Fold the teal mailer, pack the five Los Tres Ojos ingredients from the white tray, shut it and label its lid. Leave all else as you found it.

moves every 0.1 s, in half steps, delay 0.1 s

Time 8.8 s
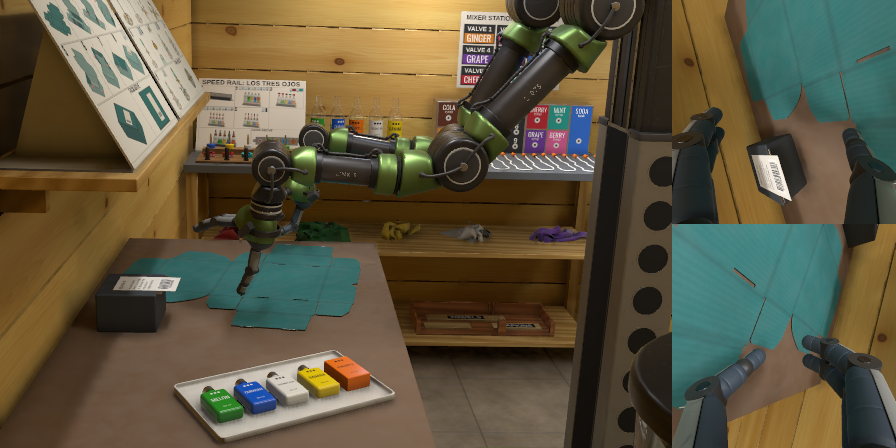C515 R462637740436567463442426466040t500471646i512528647m488528647e575589754 L446628650439567541556574463126t500575645i512426647m488426647e557575640

hold
hold
hold
R488512504 L488512498
R476528508 L474528497
R469546510 L467546496
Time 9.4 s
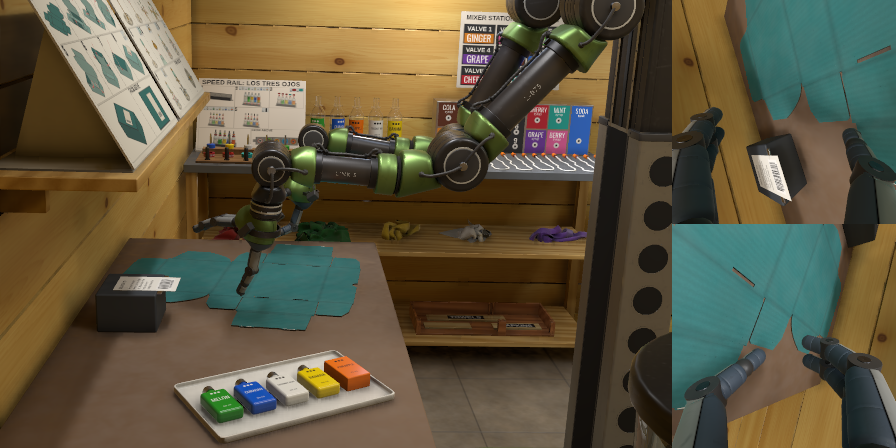C515 R462637740436567463442426466040t500471646i512528647m488528647e574588755 L445629650438567541556574463126t500575645i512426647m488426647e556574640

R476554506 L475556499
R500544500 L506544502
R529526496500500500500 L539526504499498502500
R555510495500498500500 L571510505
R569504498 L590506504500496500500
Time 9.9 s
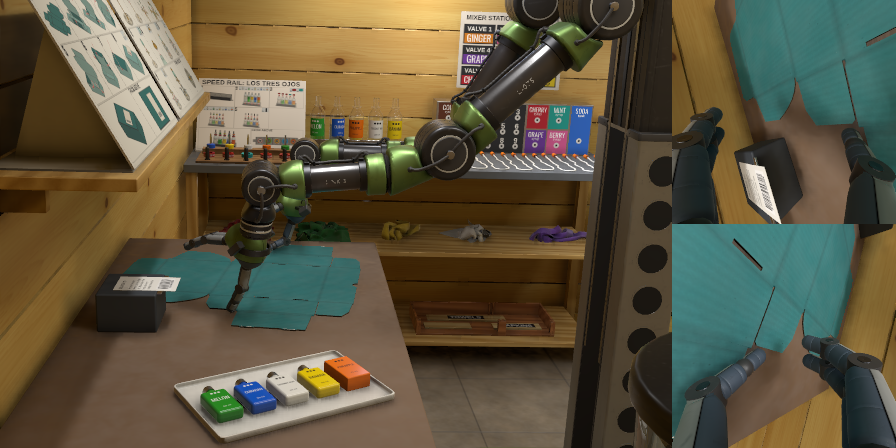C515 R458646741436567462442426466038t500472645i512528647m488528647e571587755 L442637650438567541556574463126t500573646i512426647m488426647e552571639

R573502499500498500500 L596504501t500505498
R572502501500498500500t500497501 L596504501
R572502501500496500500t500496501 L596504501502498501500t500506497
R571502503 L597504502t500506497
R574502502t500495501 L599504503502496501500t500507497
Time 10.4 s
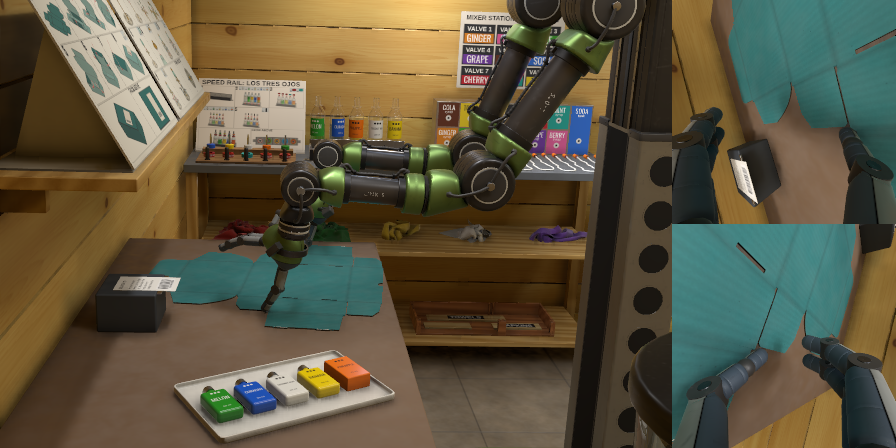C515 R473647741436567461443426465037t500473645i512528647m488528647e585592755 L460638650437567539556574463126t500572647i512426647m488426647e572585641

R576502503498498499500 L599504503t500508497
R576502503t500494500 L599506503t500508497
R574502502500496500500 L597506502503498499500t500508497
R570502502t500493501 L593506503
R563504502t500494501 L587506502503498499500t500509496
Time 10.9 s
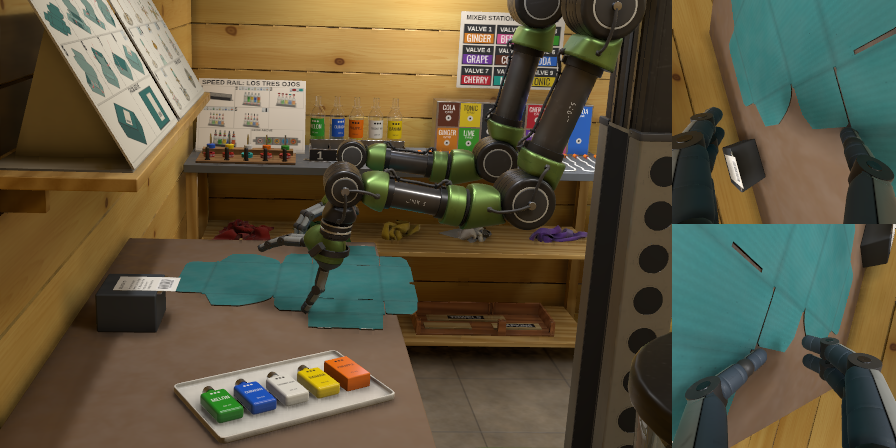C515 R487646742437567460444426464038t500472645i512528647m488528647e599596755 L480637651436567538557574464126t500573647i512426647m488426647e591593642

R555504501t500494501 L574506502
R542504501498498499500t500494501 L559506501
R530504500t500493501 L539506499500498500500t500509495
R515502501 L522504499t500509495
R500494504 L503496497t500510495
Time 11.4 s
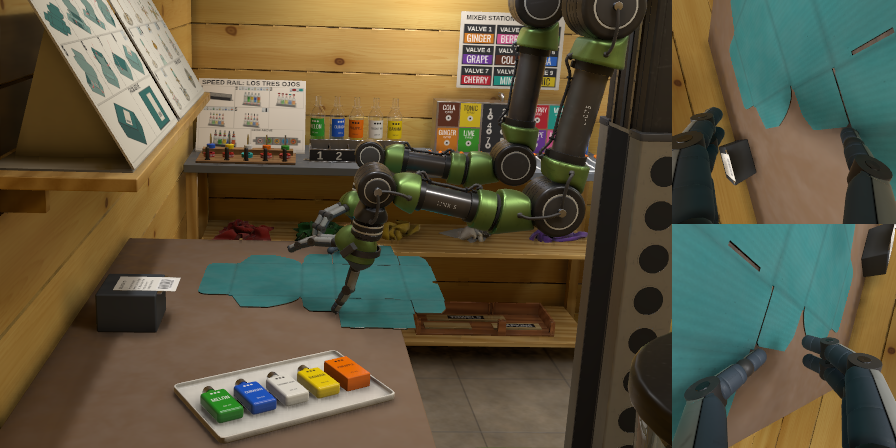C515 R497646742438567459444425463038t500472645i512528647m488528647e609597755 L493637651436567538557574465126t500573646i512426647m488426647e604596643

R489484507 L492488493
R485474507t500493501 L486478491
R488470504t500497501 L486470491502500501500
R506474489499502502500t500503500 L489472494505504504500t500496502
R530482471499504504500t500505499 L495482496509510510500t500493503
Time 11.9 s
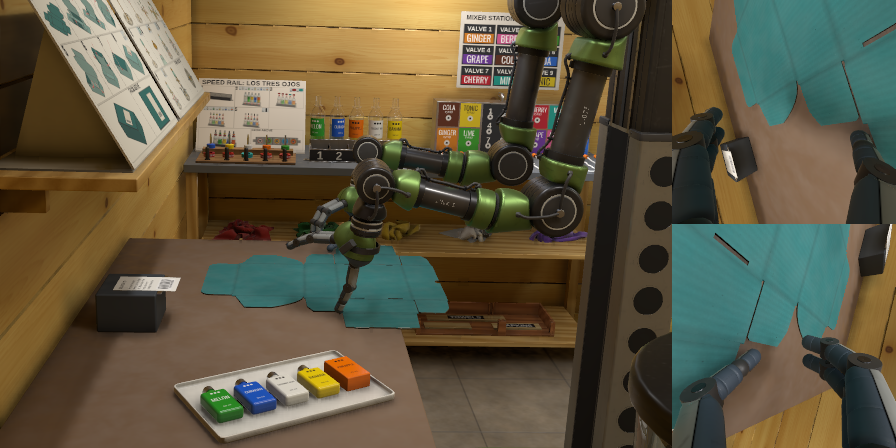C515 R496643743438567459444426463045t500465646i512528647m488528647e607597755 L491635650436567538558574466126t500583642i512426647m488426647e602596643

R558486443498508506500t500505499 L496488494515520516500t500493503
R579488421497510507500 L494488493519526522500
R592488408495512507500 L493488491523530525500
R595490405495512509500 L492488493523530525500
R598494409495512509500 L490488492523530525500
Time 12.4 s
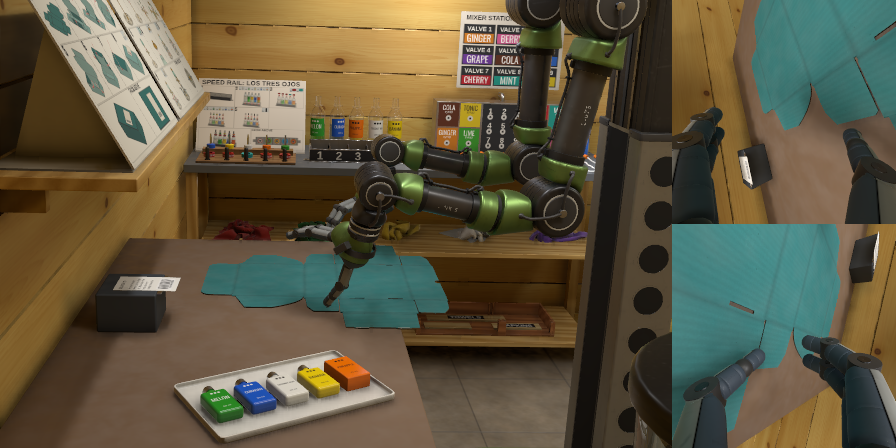C515 R507640731433564462445423467040t500470645i512528647m488528647e620597755 L490631649435555553544584467126t500575645i512426647m488426647e602596641

R600500409495514509500 L489490494523530525500
R601504412495514509500 L486494493525530524500
R601506414495514509500 L484500492528532523500
R587506428495512509500 L483506489529532519500
R568506444495508507500 L481510489530530518500
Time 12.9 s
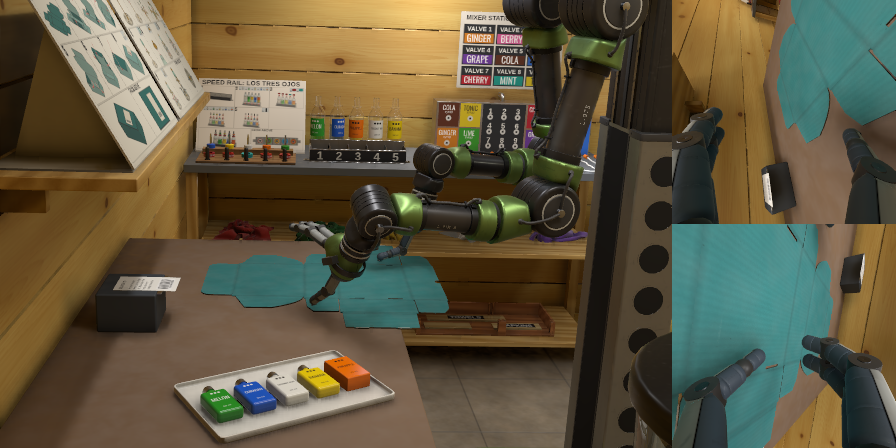C515 R527640712426559468447419475040t500471645i512528647m488528647e636594766 L487630648442532575521595476126t500575645i512426647m488426647e598595637

R542504467 L481512489530530518500
R521500484497502501500 L480512490532530518500
R508500495 L478512490532530518500
L480510490530530516500
L482510491525526514500
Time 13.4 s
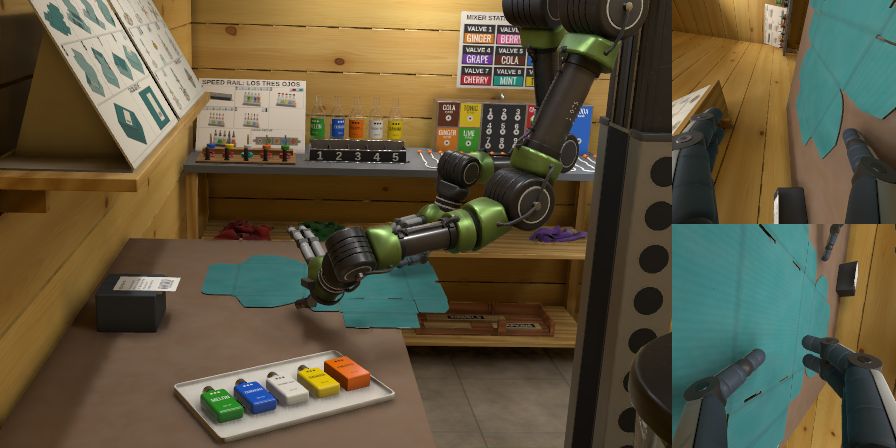C515 R536641705423556470448417479040t500471645i512528647m488528647e637593773 L483632646459506591504600495126t500575645i512426647m488426647e582589629

L489506496518520509500
L496502499511512506500
hold
L502498501
hold
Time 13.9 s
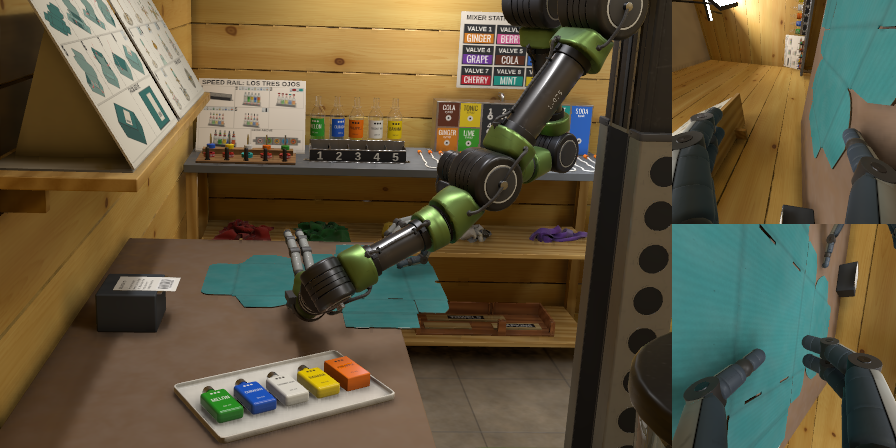C515 R536641704423556470448417479040t500471645i512528647m488528647e637593773 L480633645471491595497600509126t500575645i512426647m488426647e566579621

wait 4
R501500503 L501498503
hold
hold
hold
R500510500
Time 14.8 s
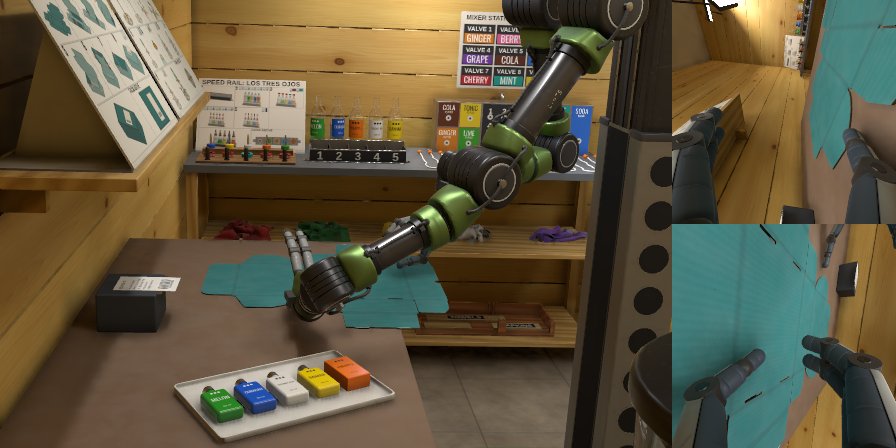C515 R536641705423556470448417479040t500471645i512528647m488528647e637593773 L480633645472491595497600508126t500575645i512426647m488426647e566578621

R501520498
R503528499
R503530499 L503498503
R502526501 L501500513
R502520501 L500502528500498500500
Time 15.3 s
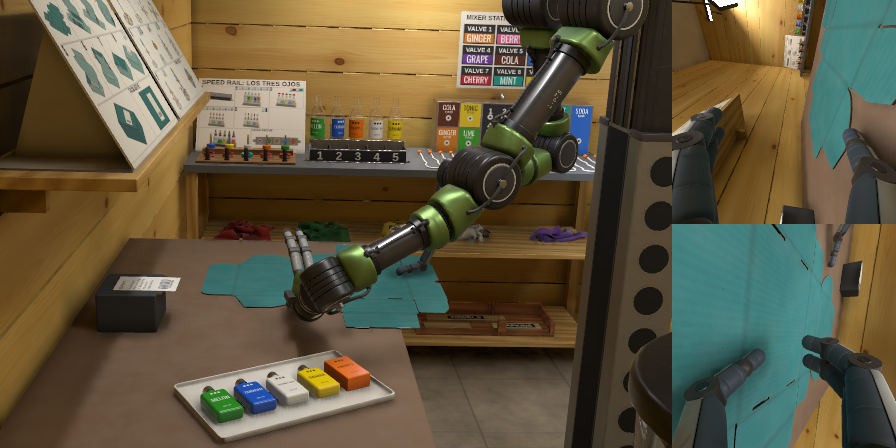C515 R536645704423556470448417479039t500472645i512528647m488528647e637593773 L480633645472491595497600508126t500575645i512426647m488426647e566578621

L500502547
Rt500497501 L500502564500496500500
Rt500496501 L501500573500496500500
L502500575500496500500
Rt500495502 L502498565500496500500
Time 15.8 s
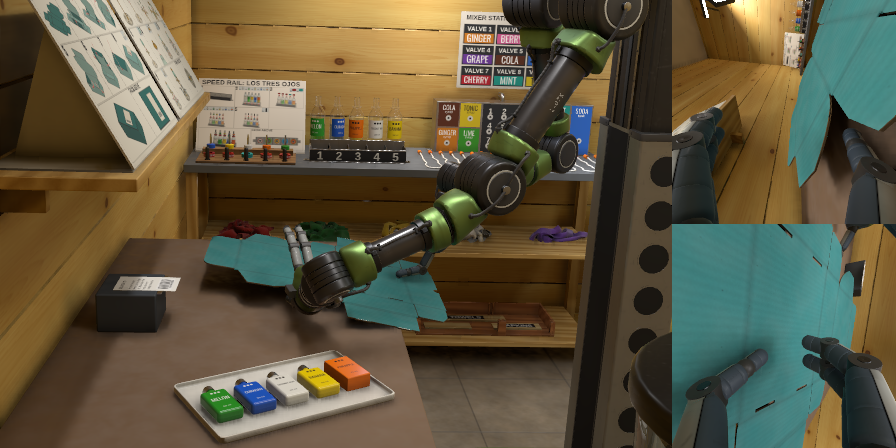C515 R536647704423556470448417479037t500474645i512528647m488528647e636593772 L480634657470492595497600508126t500575645i512426647m488426647e570582627

Rt500494502 L500498551
L501498530
Rt500494501
R502496501t500494501
R501490503500498500500
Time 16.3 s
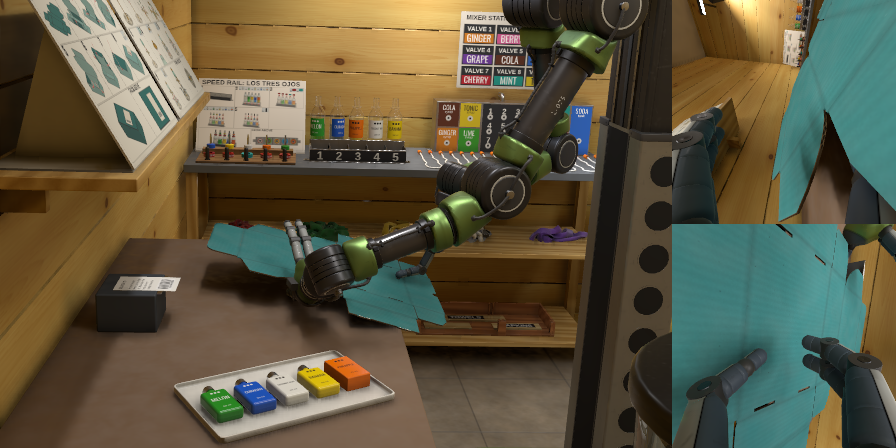C515 R536647704423556470448417479038t500472646i512528647m488528647e636593772 L479633665468492594497600508126t500575645i512426647m488426647e574585632

R499478504
R489468507499498502500t500495500
R465468515498494506500
R442476523497488509500t500502499
R435496527496486511500t500504500 Lt500500501
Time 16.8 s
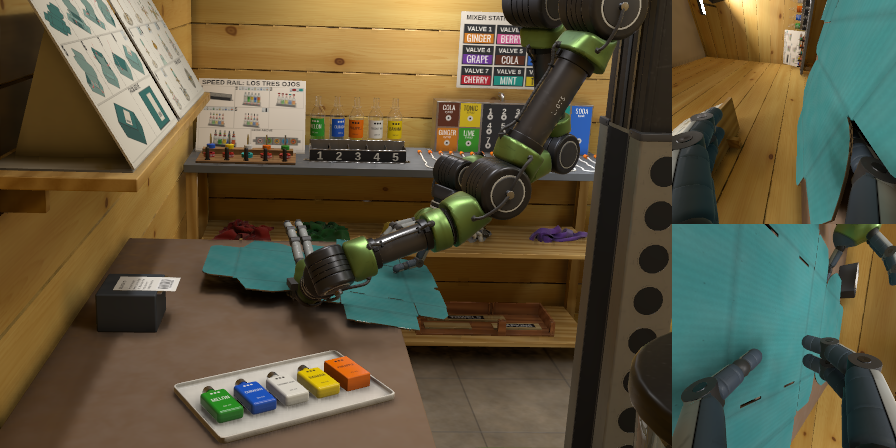C515 R533642706423555467450416479044t500467646i512528647m488528647e637593771 L479633665468492594497600508126t500575645i512426647m488426647e574586632

R442514523497488509500
R462530516t500502500
R482536508
R497534503 Lt500499500
R502530501
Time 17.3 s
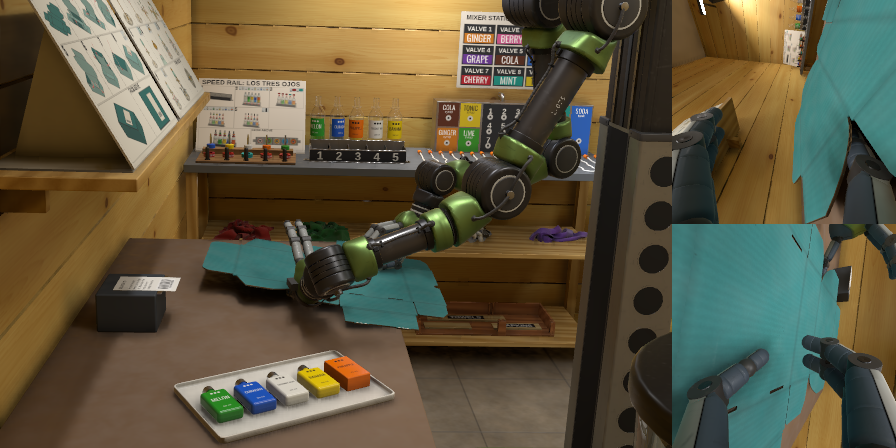C515 R523646709423550461455414477034t500477644i512528647m488528647e636594765 L479633665468492594497600508126t500576646i512426647m488426647e574586632

R500524500t500491502 Lt500498500
Rt500487503
Rt500483504 L497502501
Rt500481504
Rt500478504
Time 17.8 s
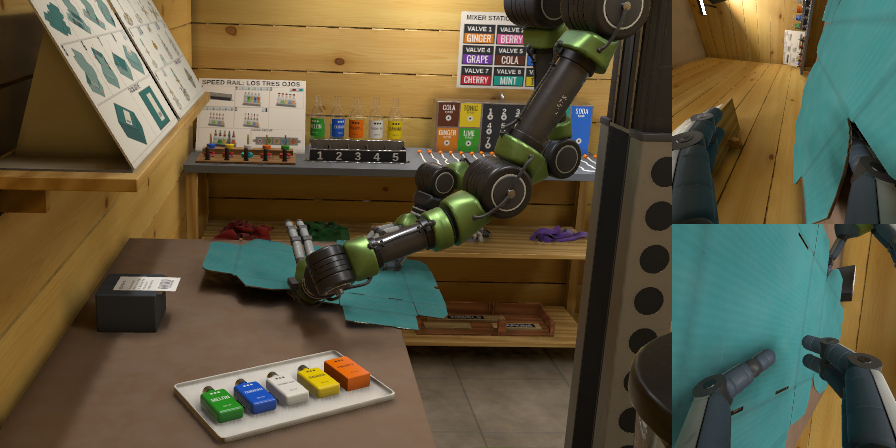C515 R524647709423551461454414476028t500482643i512528647m488528647e635594764 L480633665468491594497600508126t500575645i512426647m488426647e574585632

Rt500476504
Rt500474504
Rt500472504 Lt500500501
Rt500471503 L496500499
Rt500470503
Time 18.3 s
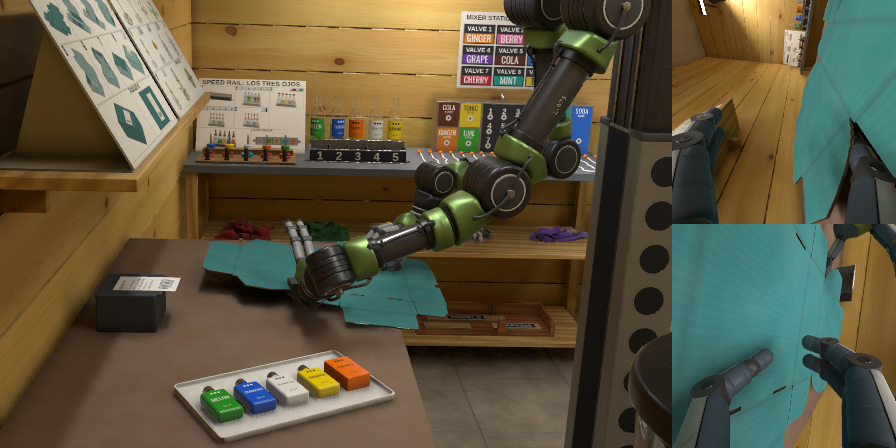C515 R523646709423551461454414476031t500479644i512528647m488528647e635594764 L480633665468491594497600508126t500576645i512426647m488426647e573585632

Rt500469503 L496500500
Rt500468503
Rt500467502 Lt500497501
Rt500466502
Rt500465501 Lt500497501
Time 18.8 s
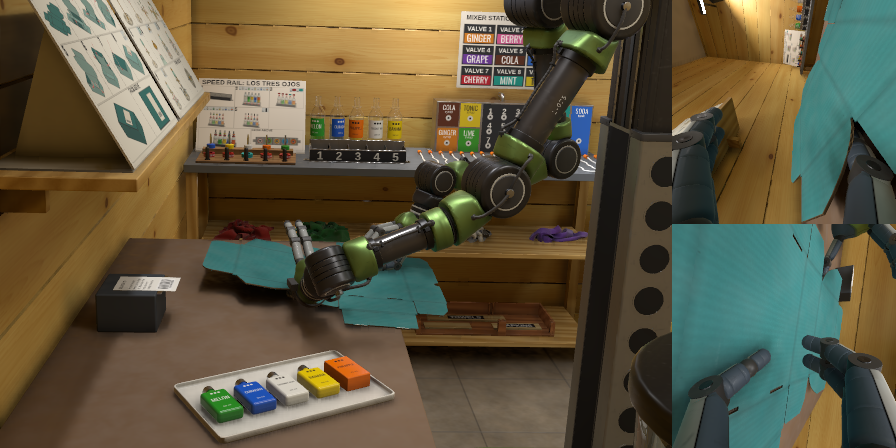C515 R523646709423551461455414477034t500476644i512528647m488528647e635595764 L479634665468491594497600508126t500576645i512426647m488426647e573585632

Rt500465501
Rt500464501
Rt500464501
Rt500463501 L500494500t500497500
L503482499500504500500
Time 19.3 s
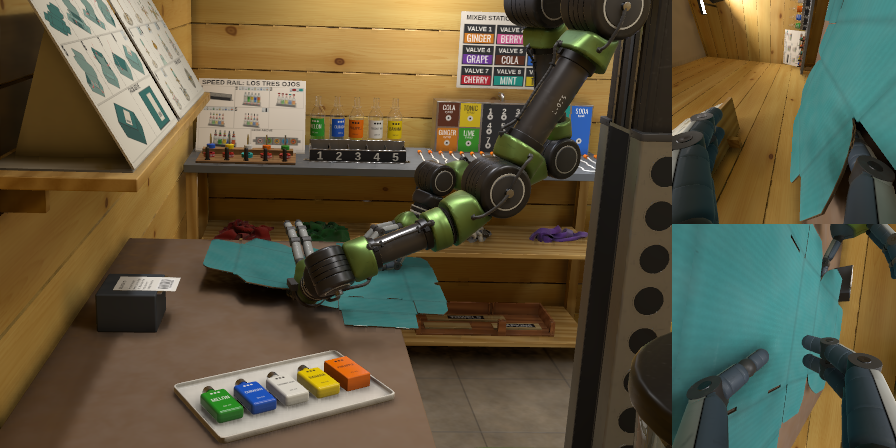C515 R523646709423551461455414477036t500474645i512528647m488528647e635595764 L479633665468491594497600508126t500576645i512426647m488426647e573585632

Rt500464500 L510466495498508499500t500497501
L519450494498514499500
L533438493498520499500
L544430491498524499500
L560430493496528499500
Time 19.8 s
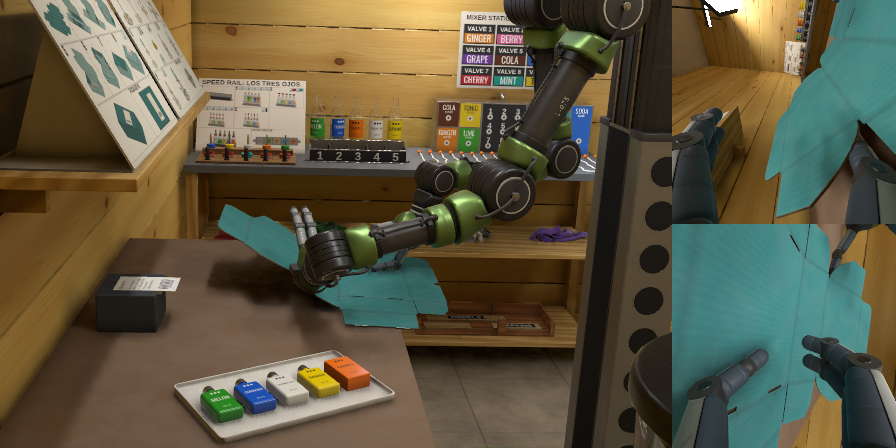C515 R523645709423550461455414477036t500474645i512528647m488528647e635594764 L483625664476492597498600508126t500575645i512426647m488426647e576586632

L575436494496530499500
L584450499494528500500
L589468508492524499500t500497502
L582492520487520500500
L568518534479518499500
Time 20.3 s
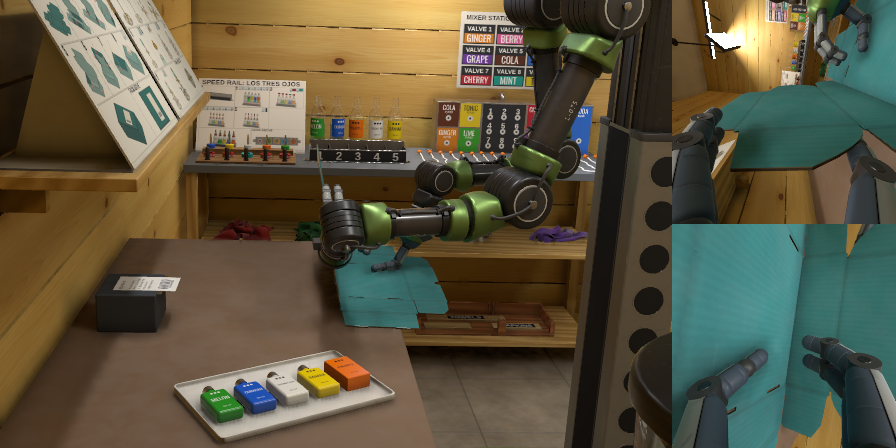C515 R523645709423550461455414477037t500474645i512528647m488528647e635594764 L500614664494497600499600503126t500575645i512426647m488426647e584590633

L551536540475514497500
L538544536475510497500
L525538524482504497500
L514526514t500503498
L504510506t500504498
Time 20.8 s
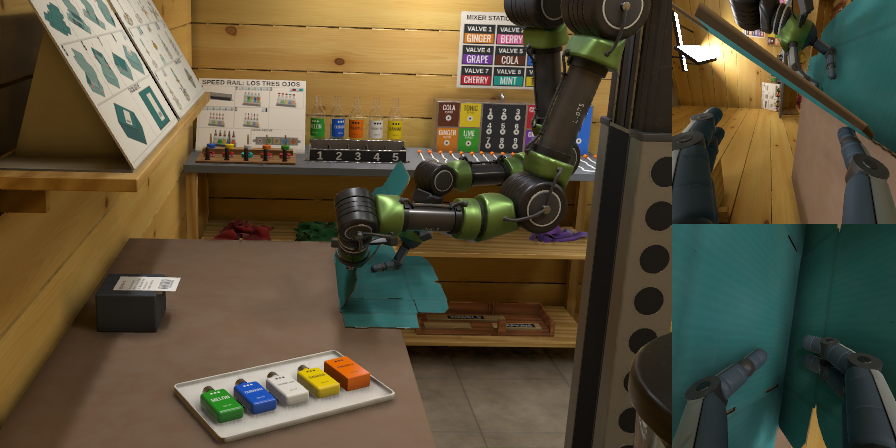C515 R523645709423551461455414477038t500473645i512528647m488528647e635595764 L510621670502512599499599488126t500570648i512426647m488426647e592593637

L496498499503500499500t500505497
L485480488511498500500t500507497
L472462472522496499500
L456454464526492499500t500505498
L441462463526490499500t500503499
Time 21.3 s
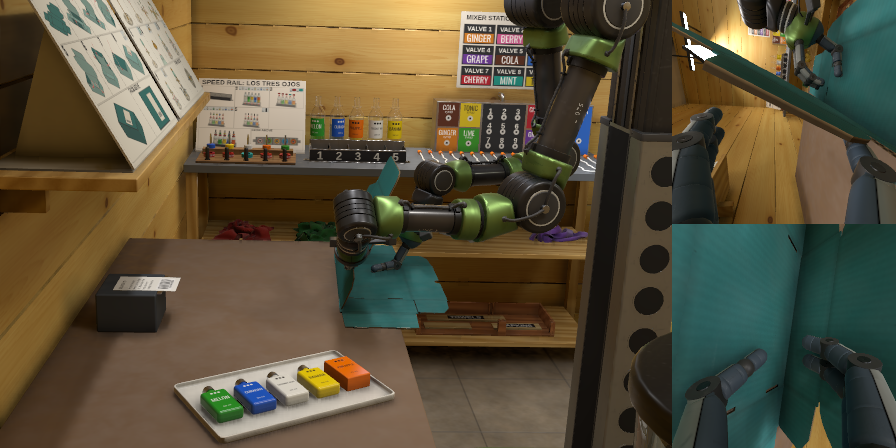C515 R523645709423551461455414477038t500473645i512528647m488528647e635595764 L508617668500506600499600494126t500576645i512426647m488426647e591593637

L432478470522488499500
L434496482513486499500
L450504492
L471506498503492499500t500499501
L487504501500496500500t500498501
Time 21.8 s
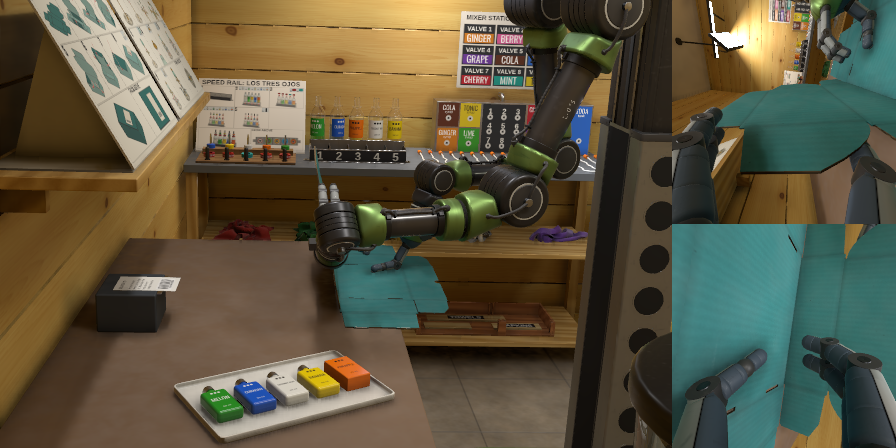C515 R523645709423551461455414477038t500473645i512528647m488528647e635595764 L496614663493494600499600506126t500578644i512426647m488426647e581589632

hold
Lt500497501
hold
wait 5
L489512500498498499500t500491500i500509500m500509500
L477524500496496499500t500488500i500512500m500512500
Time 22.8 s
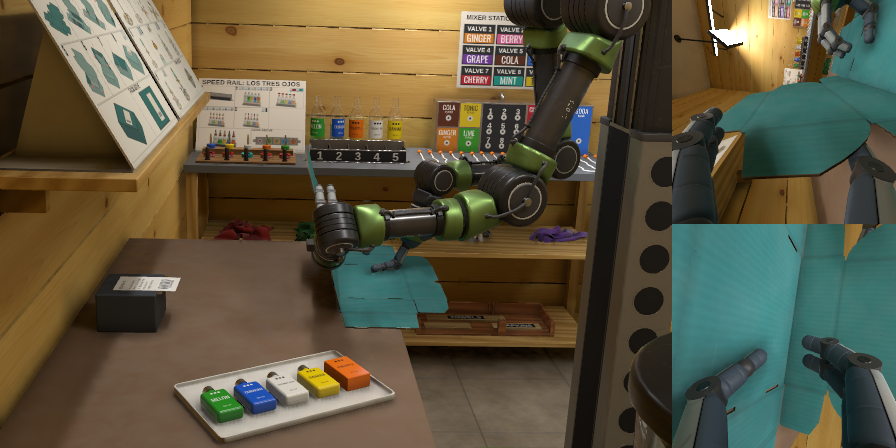C515 R523645709423551461455414477038t500473645i512528647m488528647e635595764 L495614663491494599499600506126t500575646i512426647m488426647e581589632

L461538496496494499500t500489500i500511500m500511500
L452548493496494499500t500489499i500511499m500511499
L451556488494496500500t500489500i500511500m500511500
L458556480492498499500t500489500i500511500m500511500
L472548466490500498500t500499500i500501500m500501500
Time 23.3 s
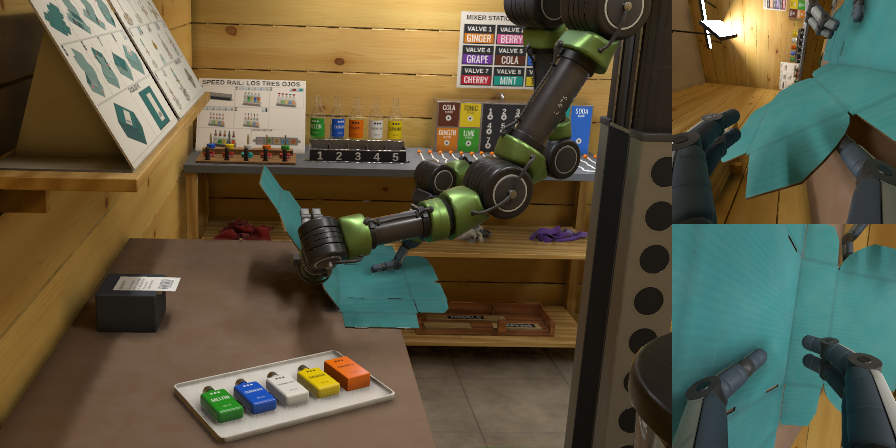C515 R523645709423551461455414477038t500473645i512528647m488528647e635595764 L487623661488496599499600504092t500555646i512446647m488446647e573585630

L484538451488500498500t500490500i500507500m500507500
L491526437485500499500t500497500i500503500m500503500
L497518428485498499500t500496500i500505500m500505500
L503514424485500499500t500493500i500506500m500506500
L509514429484500498500t500479497i500516499m500516499
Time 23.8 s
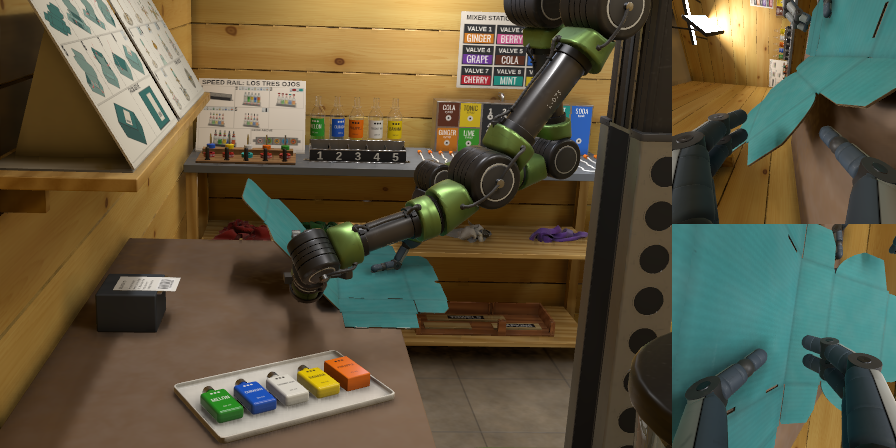C515 R523645709423551461455414477038t500473645i512528647m488528647e635595764 L484630649488505599500600495078t500548646i512453647m488453647e566579625

L530518449477502498500t500495500i500504500m500504500
L549522471472502496500t500507500i500496500m500496500
L557524491470502495500
L551522500474502497500
L533518504t500502500
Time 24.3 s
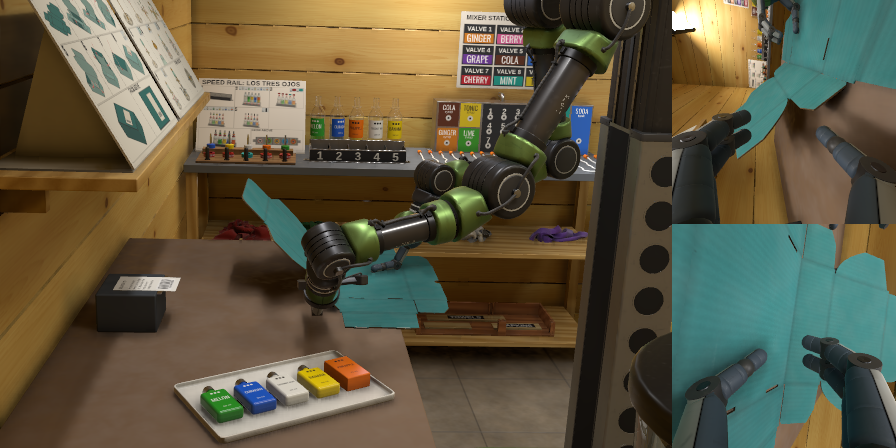C515 R523645709423551461455414477038t500473645i512528647m488528647e635595764 L492634641489523597502597478073t500545645i512456647m488456647e572583624

L516514502
L504510501
L500508500
L498506499
L498504499
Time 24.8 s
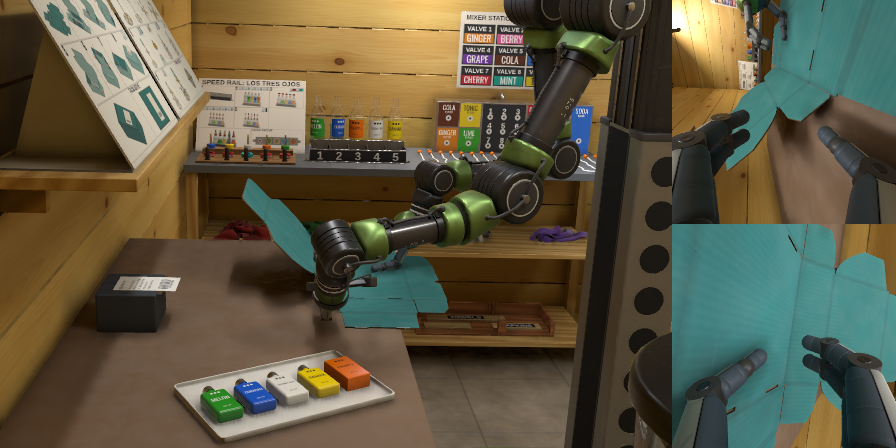C515 R523645709423551461455414477038t500473645i512528647m488528647e635595764 L495637641490527596503596473074t500546645i512455647m488455647e577586626

hold
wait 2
R505528504 L499498502
R505516504e506484502 L499486502e500486500
R505498504e506466502 L499470502e500468500
R505478504e506450502 L499452502e500452500
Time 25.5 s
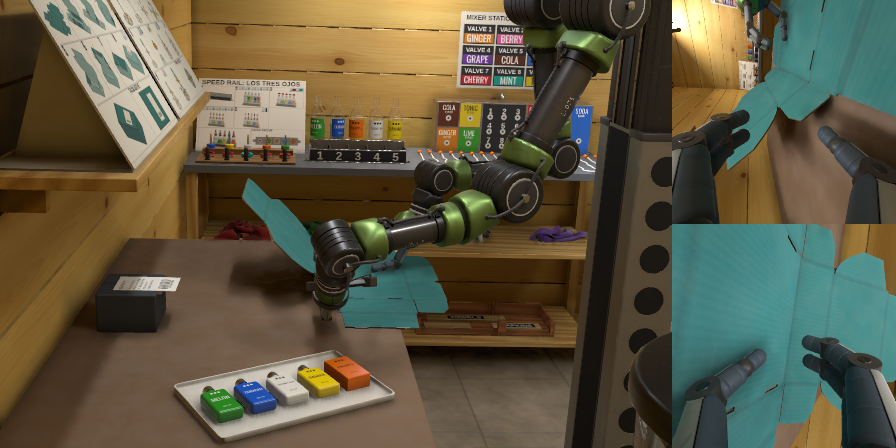C515 R523645709423551461455414477040t500471645i512528647m488528647e635594764 L495636641490527596503596473074t500546645i512455647m488455647e577586626

R509458505e507444503 L499436502e502446501
R511450504t500477499e507442503 L501434503e502446501
R509448503t500488499e506444502 L504438501e500446500
R504444501t500506501e502446501 L504444501e500446500
R502448501t500524501e500446500 L504448501e498446499
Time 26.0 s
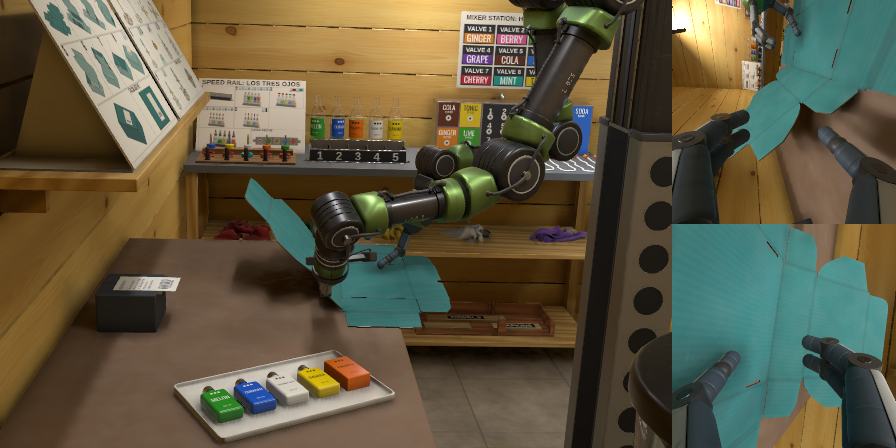C515 R523636709423550461455414477068t500442646i512528647m488528647e635584765 L495624641490527596503596473074t500546645i512455647m488455647e578576626

R502448501t500525500e500446500 L502448501e498446499
R502448501t500519499e500446500 L502448501e498446499
R502450501e500446500 L502450501e498446499
R502460501t500504499e498448499 L502460501e494444498
hold
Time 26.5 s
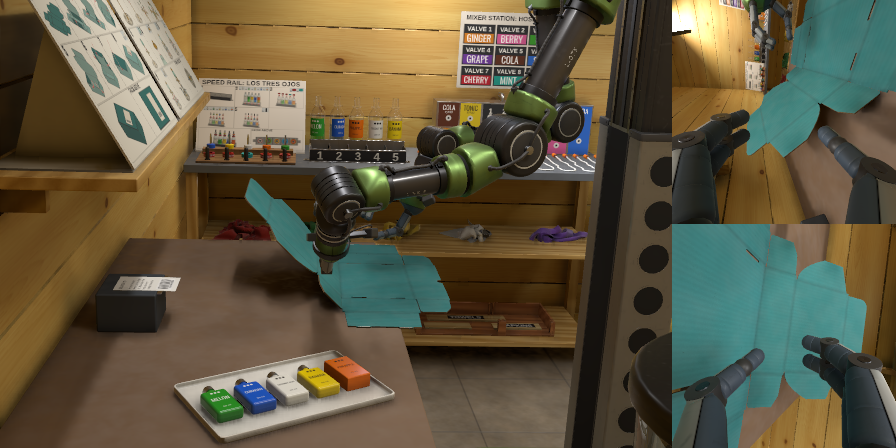C515 R523625709423550461455414477041t500470646i512528647m488528647e636572765 L495613641490527596503596473074t500546645i512455647m488455647e578564626

hold
hold
hold
R520502497 L513508518494502500500t500496500i500504500m500504500
R544508495501500498500 L523520534485502499500t500488500i500512500m500512500
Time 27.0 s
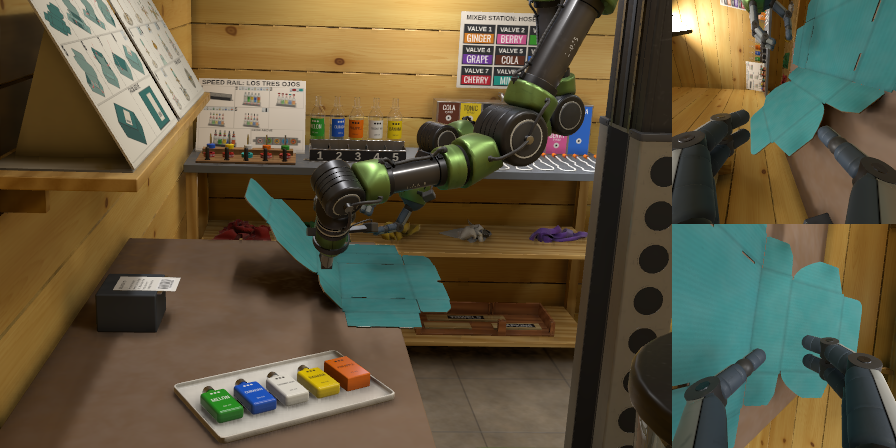C515 R523623709423550461455414477039t500471646i512528647m488528647e635568765 L495611641490527596503596473074t500546645i512455647m488455647e577560626

R576516492501500496500 L542534558475504499500t500488500i500512500m500512500
R597522491502500494500 L553544575468506499500t500488500i500512500m500512500
R611526488503500493500 L561550587464508499500t500496500i500503500m500503500
R616528488503500493500 L562554591464508499500t500485497i500512498m500512498
R612532486503500493500 L563554590462506499500t500497500i500502500m500502500
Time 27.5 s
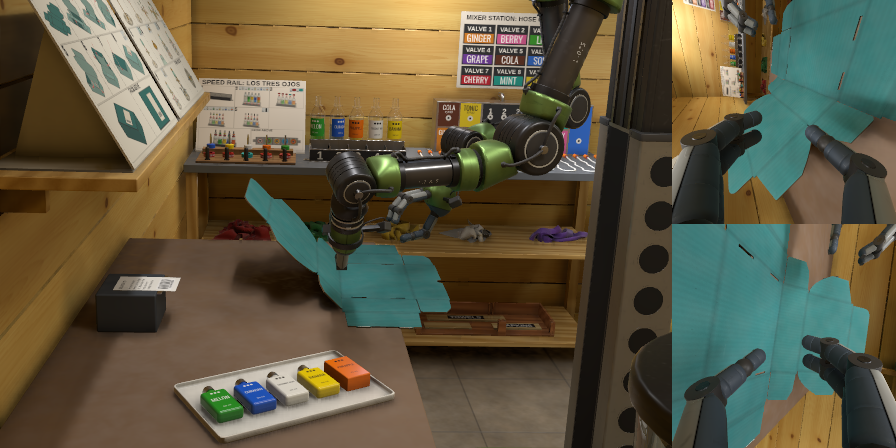C515 R540627707424554462452416476039t500471645i512528647m488528647e641565773 L504620654494546589503589454046t500532646i512468647m488468647e587565635

R607538489503500493500 L561556589462506499500t500486496i500511498m500511498
R597554491 L554556589464506499500t500504501i500499501m500499501
R587570496 L547558590467504498500
R566582501 L541562590468502499500
R544584502 L537562591470500500500
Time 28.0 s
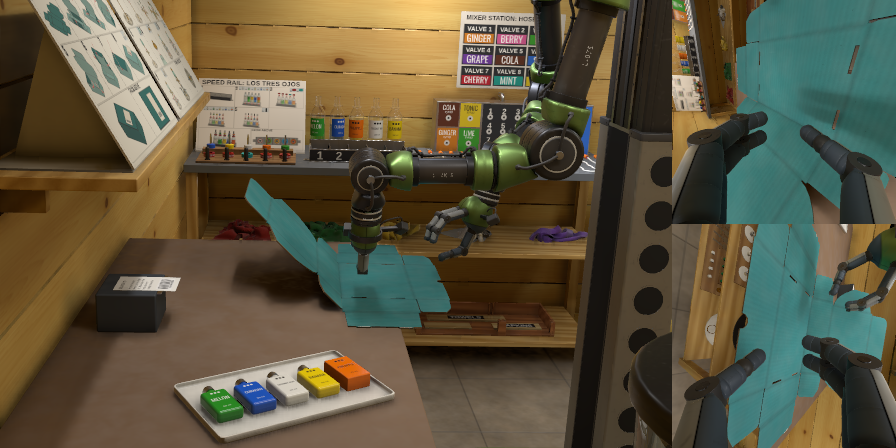C515 R561638705426557464449418475039t500471645i512528647m488528647e637561788 L515633673499568574502574432037t500528645i512473647m488473647e600569643

R517578500 L532562580474500501500
R496566499 L527558565478500501500
R473544498 L517552540
R454522498 L509546521494500500500
R451508499 L504538506
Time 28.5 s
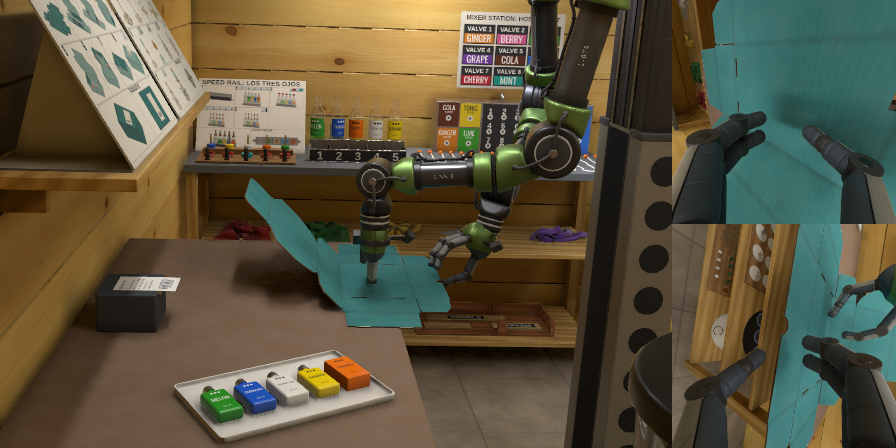C515 R562652705426557463449418475039t500471645i512528647m488528647e633563786 L520646687499579562502562421039t500529645i512472647m488472647e602570647

R456500498 L504532501
R472500500 Lt500506502
Lt500511504
L504516506t500515505
Lt500517506
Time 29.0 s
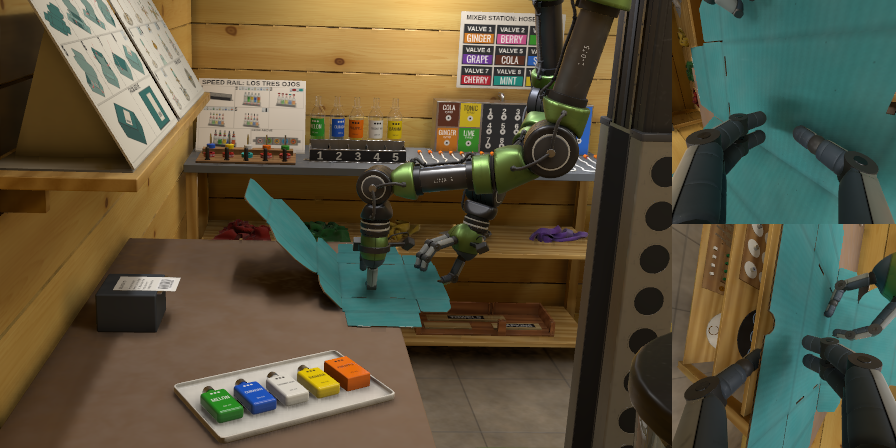C515 R555652705427557463449418475039t500471645i512528647m488528647e635565779 L520649687498580561502561421028t500518642i512472647m488472647e601569648

Lt500520506
Lt500522506
Lt500524506
Lt500526506
R497500501 Lt500528505
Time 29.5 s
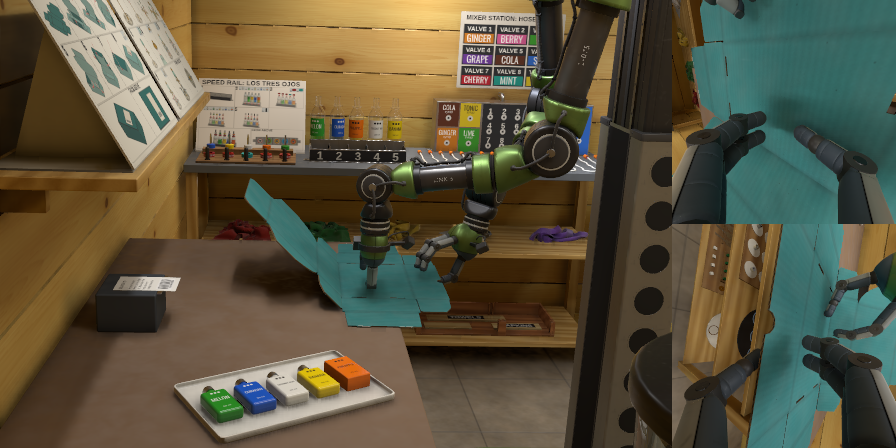C515 R555652705426557463449418475039t500471645i512528647m488528647e635565779 L520648687498580560502560420030t500520643i512472647m488472647e601569648

Lt500529505
Lt500531505
Lt500533504
Lt500534504
Lt500534503
R496500499 Lt500535503
R496494499 Lt500536502
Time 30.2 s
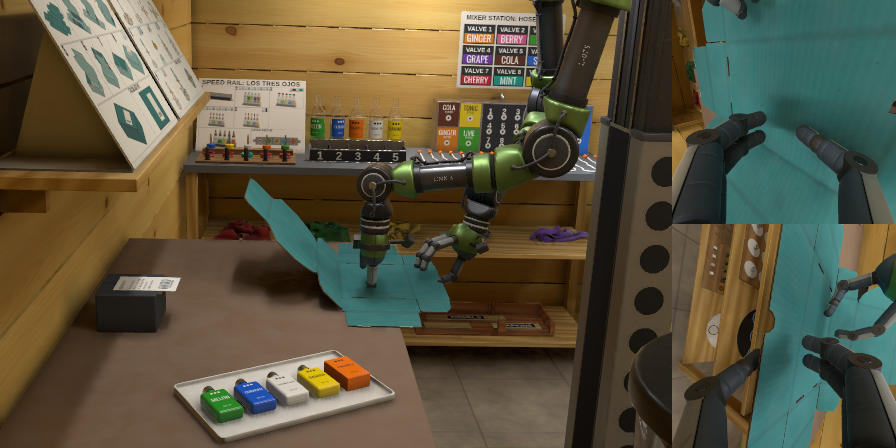C515 R555652705426557463449418475039t500471645i512528647m488528647e635565779 L520648687498580560502561420032t500522644i512472647m488472647e601569648

R498486499 Lt500537502
R498470499 Lt500537502
R496454500 Lt500538502
R487442500 Lt500538501
R477436500 Lt500539501
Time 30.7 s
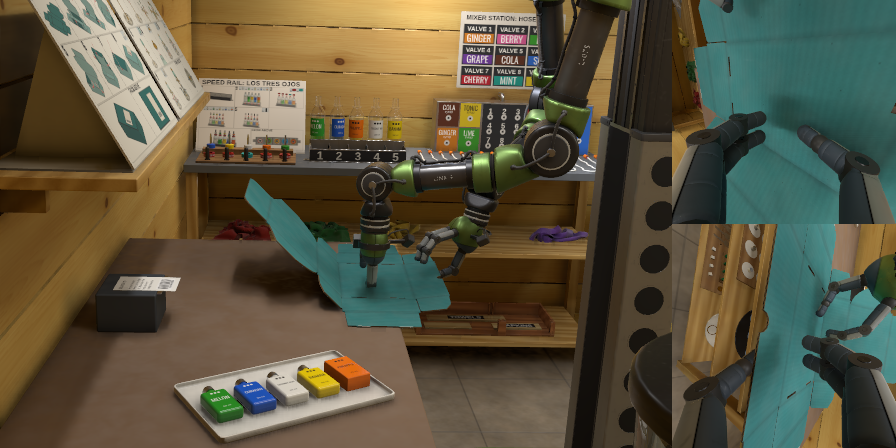C515 R555647705426557463449418475041t500469646i512528647m488528647e636564780 L520647687498580561502561420034t500523644i512472647m488472647e601569648

R458434499
R434436499t500506499 Lt500538501
R416450496501502496500t500508499
R403470496505502493500t500509499
R403492496506500489500t500510498
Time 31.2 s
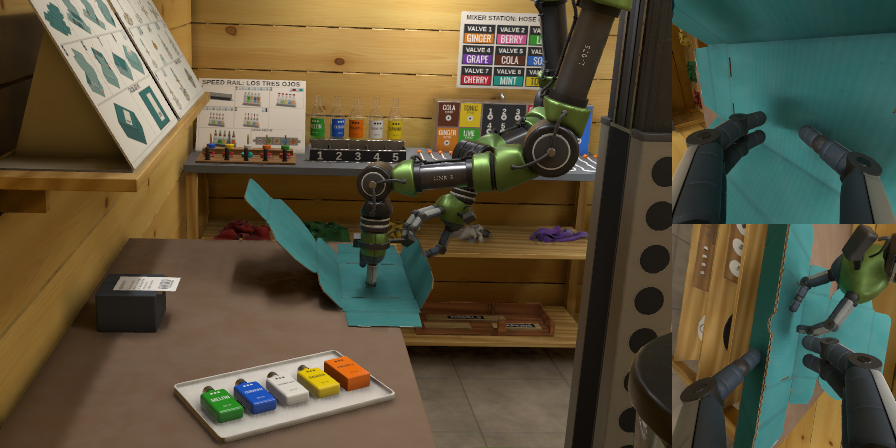C515 R545635705427558464447419475044t500466646i512528647m488528647e639565776 L520647688498579561501561421035t500525644i512472647m488472647e601569648

R414506496506500489500t500510498
R436512495505500491500t500510498
R461512496
R484506498
R500500500499500502500t500501500
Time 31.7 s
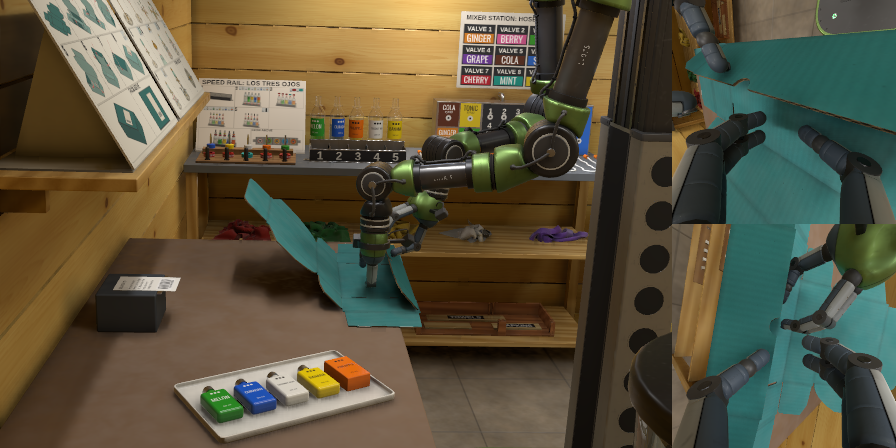C515 R532636704431564466442423472035t500476644i512528647m488528647e631569765 L520647688498579561502561421035t500524644i512472647m488472647e601569648

R523494500498500506500t500499501
R553492501496500511500t500498501
R577496505493498512500t500497501
R588510511495496509500t500496501
R574518525499486504500t500496501
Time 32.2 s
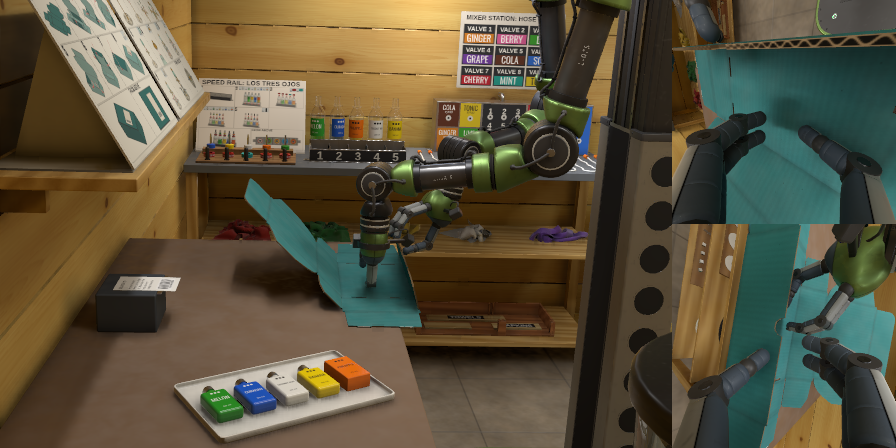C515 R541634705428559464447419474036t500475645i512528647m488528647e636567771 L520647688498579561502561421035t500524644i512472647m488472647e601569648

R546520543503474497500t500496501
R523518558505464493500t500498500
R510516566506460489500
R507512567508456490500
R507506560507454492500
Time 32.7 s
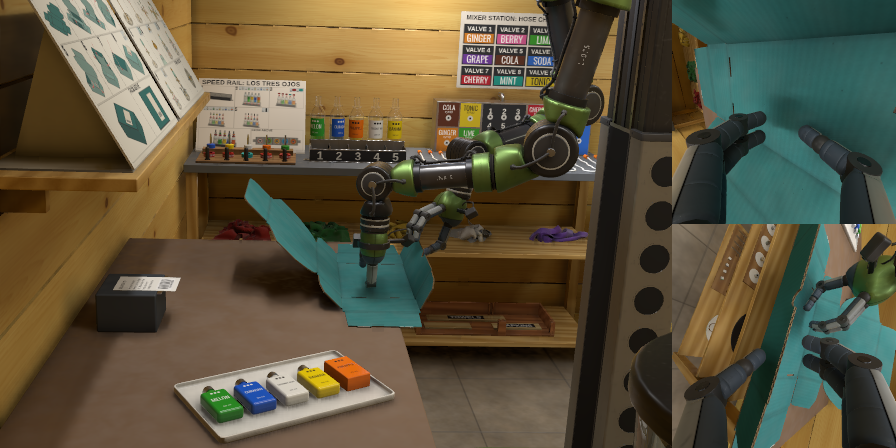C515 R550638715439562451451422461039t500471645i512528647m488528647e648563773 L520647688498579561502561421035t500525644i512472647m488472647e601569648

R509504555509454493500
R512502549508454495500
R512502547507454494500
R512502549506452496500
R509502550503452497500
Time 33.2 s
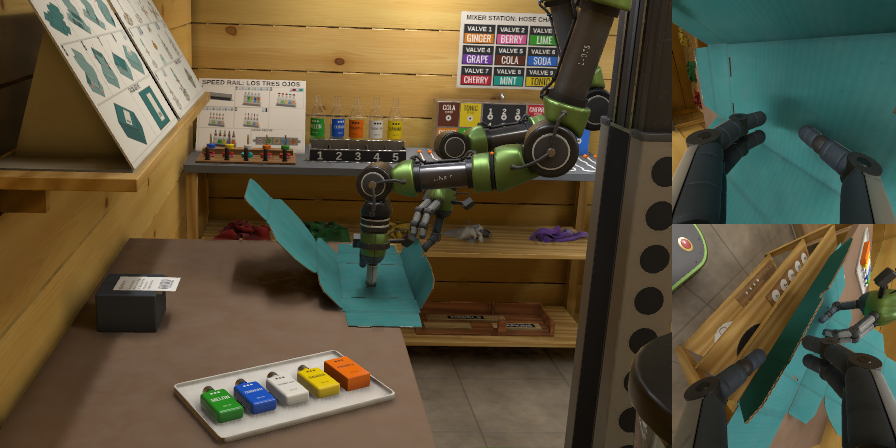C515 R553638727461567437464426443039t500471645i512528647m488528647e651563758 L520647688498579561502561421035t500525644i512472647m488472647e601569648

R505500551498452499500
R502500552495454502500
R499502553493454502500
R486502561490456503500
R465504570486458503500
